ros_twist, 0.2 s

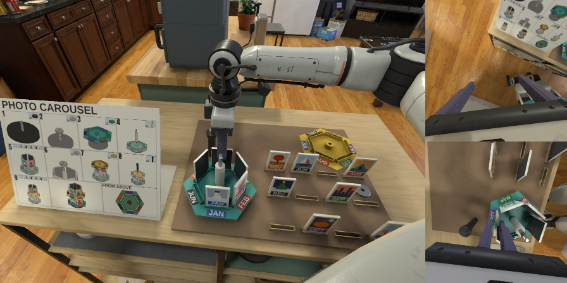R 494 -237 924, 0 0 -100, -85 53 0, 18. L 403 362 1175, 0 0 -100, 0 -100 0, 128. Base. Head -26 44. Camera 144 -36 1350, 65 -32 -69, -44 -90 0

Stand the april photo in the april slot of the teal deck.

right_twist: {linear: {x: 0.000, y: 0.000, z: 0.005}, angular: {x: 0.00, y: 0.00, z: 0.00}}
right_gripper: {position: 0.018}
left_twist: {linear: {x: 0.000, y: 0.000, z: 0.000}, angular: {x: 0.00, y: 0.00, z: 0.00}}
left_gripper: {position: 0.128}
cmd_vel: {linear: {x: 0.000, y: 0.000}, angular: {z: 0.00}}
head: {pan: 0.00, tilt: 0.00}
